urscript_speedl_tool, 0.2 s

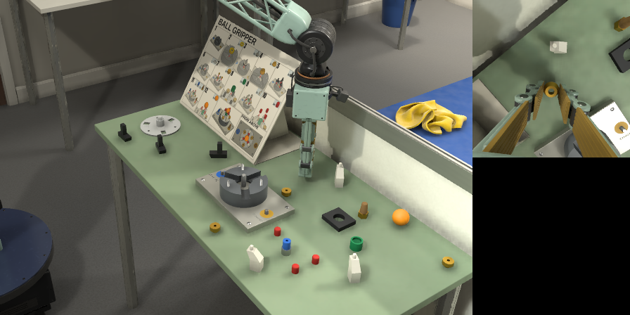R 190 883 1317, 1 100 0, -19 0 -98, 32. Base. Camera 1693, 1 55 84, 100 -1 0

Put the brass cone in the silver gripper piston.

speedl(in_tool([-0.092, 0.070, -0.157, 0.00, 0.00, 0.00]), a=5)
rq_move(225)
set_base([0.000, 0.000, 0.00])
